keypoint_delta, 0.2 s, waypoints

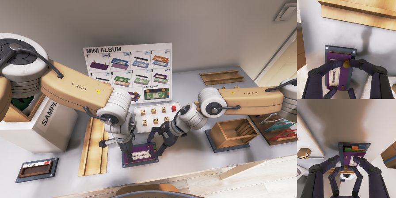R 8 567 212, -57 81 -10, 15 -1 -99, 32, tips 0 -24 146, 0 24 147. L -85 583 197, 0 100 0, -32 0 95, 11, tips 0 14 129, 0 -14 130. Base. Camera 604, 0 77 63, 100 0 0

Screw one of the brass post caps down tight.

R500505499500501507502502498t500500500i500504502 L500499500509500491490500510t500485490i500525483 B500500500
